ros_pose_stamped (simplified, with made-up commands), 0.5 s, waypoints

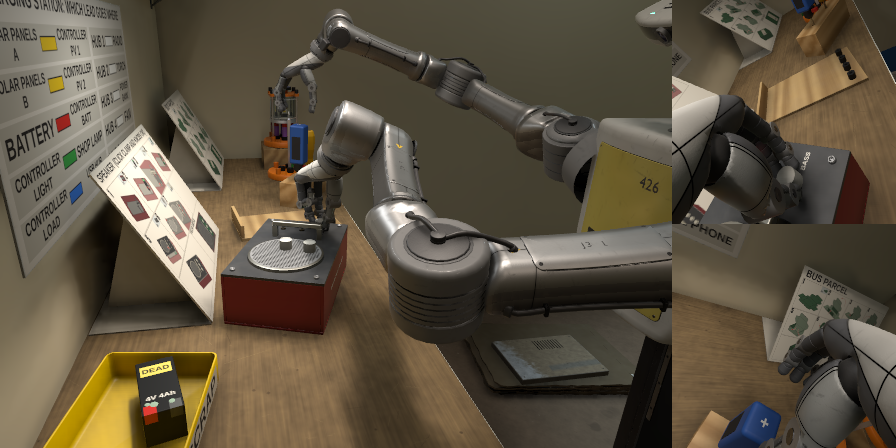R 635 -684 1094, 1 2 -100, 92 -38 0, 70, tips 12 8 134, 25 94 136, 7 94 135, -11 94 132. L 582 -226 938, 0 -6 -100, -53 85 -5, 12, tips 16 -36 134, 26 -65 135, 7 -65 135, -11 -47 60. Base. Camera 615 645 1271, -7 -93 -36, -100 6 2
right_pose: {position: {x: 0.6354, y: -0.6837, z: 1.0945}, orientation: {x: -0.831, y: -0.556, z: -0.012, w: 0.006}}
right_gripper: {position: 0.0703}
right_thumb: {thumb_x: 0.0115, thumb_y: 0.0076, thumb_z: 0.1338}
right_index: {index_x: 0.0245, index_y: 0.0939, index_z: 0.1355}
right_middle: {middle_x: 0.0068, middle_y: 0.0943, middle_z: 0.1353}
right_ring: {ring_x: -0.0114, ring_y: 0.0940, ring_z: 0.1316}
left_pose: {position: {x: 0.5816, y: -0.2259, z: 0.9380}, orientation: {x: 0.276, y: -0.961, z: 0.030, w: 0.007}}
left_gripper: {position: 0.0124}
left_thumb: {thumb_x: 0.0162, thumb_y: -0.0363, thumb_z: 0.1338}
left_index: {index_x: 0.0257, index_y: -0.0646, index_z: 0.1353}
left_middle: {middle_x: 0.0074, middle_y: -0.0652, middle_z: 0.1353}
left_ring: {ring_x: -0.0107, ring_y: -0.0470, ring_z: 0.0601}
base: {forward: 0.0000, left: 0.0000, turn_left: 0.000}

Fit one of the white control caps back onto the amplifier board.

right_pose: {position: {x: 0.6358, y: -0.6839, z: 1.0940}, orientation: {x: -0.831, y: -0.556, z: -0.012, w: 0.006}}
right_gripper: {position: 0.0711}
right_thumb: {thumb_x: 0.0117, thumb_y: 0.0074, thumb_z: 0.1338}
right_index: {index_x: 0.0246, index_y: 0.0946, index_z: 0.1355}
right_middle: {middle_x: 0.0060, middle_y: 0.0951, middle_z: 0.1353}
right_ring: {ring_x: -0.0112, ring_y: 0.0939, ring_z: 0.1315}
left_pose: {position: {x: 0.5816, y: -0.2259, z: 0.9246}, orientation: {x: 0.276, y: -0.961, z: 0.030, w: 0.007}}
left_gripper: {position: 0.0001}
left_thumb: {thumb_x: 0.0172, thumb_y: -0.0648, thumb_z: 0.1218}
left_index: {index_x: 0.0228, index_y: -0.0485, index_z: 0.1293}
left_middle: {middle_x: 0.0064, middle_y: -0.0512, middle_z: 0.1291}
left_ring: {ring_x: -0.0107, ring_y: -0.0471, ring_z: 0.0601}
base: {forward: 0.0001, left: 0.0003, turn_left: 0.000}
